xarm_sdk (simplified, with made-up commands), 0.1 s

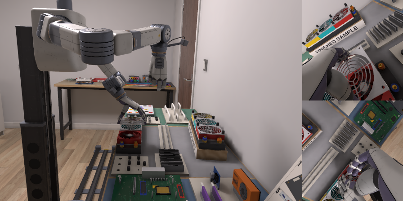R 506 -171 1148, 0 71 -71, 0 -71 -71, 15, tips 15 32 124, 23 62 125, 6 62 125, -10 40 66, -21 39 59. L 381 -72 930, 1 -9 -100, -100 1 -1, 96, tips 15 19 119, 21 -113 119, 4 -108 124, -13 -111 119, -28 -103 103. Base. Camera 419 -1158 1299, 5 97 -22, 100 -4 3
right.set_servo_cartesian([506.2, -170.9, 1147.8, -135.0, -0.2, 0.0])
right.set_gripper_position(132)
right.move_thumb(15.1, 32.1, 124.2)
right.move_index(23.3, 61.9, 125.4)
right.move_middle(6.0, 62.0, 125.3)
right.move_ring(-9.6, 39.8, 65.7)
right.move_little(-21.4, 38.7, 59.3)
left.set_servo_cartesian([381.3, -71.6, 929.7, -179.4, -4.9, -90.4])
left.set_gripper_position(850)
left.move_thumb(14.8, 19.1, 119.0)
left.move_index(21.1, -113.4, 119.3)
left.move_middle(4.2, -108.1, 124.4)
left.move_ring(-12.7, -110.7, 119.3)
left.move_little(-28.2, -103.3, 102.9)
base.move(0.0, 0.0, 0.0)

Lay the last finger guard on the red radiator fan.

right.set_servo_cartesian([506.0, -171.1, 1148.0, -135.0, -0.3, 0.0])
right.move_thumb(15.1, 31.4, 124.3)
right.move_index(23.4, 62.7, 125.4)
right.move_middle(6.0, 62.6, 125.3)
right.move_ring(-9.6, 39.8, 65.6)
right.move_little(-21.2, 38.6, 59.3)
left.set_servo_cartesian([370.9, -68.0, 899.7, -179.8, -0.4, -90.7])
left.move_thumb(13.2, 13.7, 120.4)
left.move_index(21.1, -108.0, 121.4)
left.move_middle(4.6, -102.3, 125.4)
left.move_ring(-12.6, -107.6, 120.4)
left.move_little(-28.3, -103.6, 103.0)
base.move(0.0, 0.1, 0.0)
